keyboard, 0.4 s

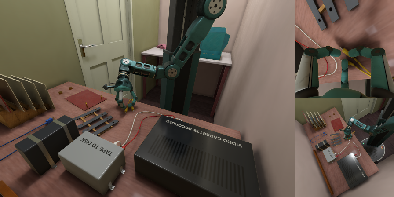R -115 416 586, 9 91 -41, 16 40 90, 23, tips 0 -20 136, 17 10 136, -17 10 136. Base. Camera 438, 0 52 85, 100 -1 0

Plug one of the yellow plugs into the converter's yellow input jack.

> a5 f14 s2 i2 e1 l4
